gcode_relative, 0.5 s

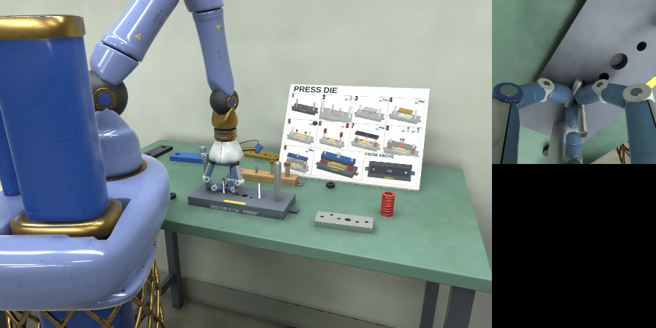R 218 -252 27, 0 1 -100, -96 28 0, 10, tips 0 -12 132, 9 6 132, -15 8 132. Base. Camera -790 -335 469, 94 3 -34, 2 -100 -3

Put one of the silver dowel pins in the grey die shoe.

G91 G1 X0.7 Y0.4 Z18.6 A0.3 B-0.4 C-0.1 S0.0
